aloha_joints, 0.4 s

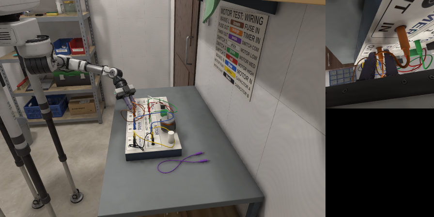R joints -98 74 106 127 -99 -44 42, 635 34 71, 39 -67 -63, 86 50 -1, 20. Torso joints 672. Base. Camera 691 -989 636, 10 86 -50, 99 -12 -1
[-1.710, 1.292, 1.857, 2.212, -1.732, -0.771, 0.737, 0.18, 0.672, 0.000, 0.000, 0.000]

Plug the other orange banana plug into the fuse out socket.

[-1.842, 1.354, 1.746, 2.253, -1.894, -0.886, 0.841, 0.18, 0.672, 0.000, 0.000, 0.000]
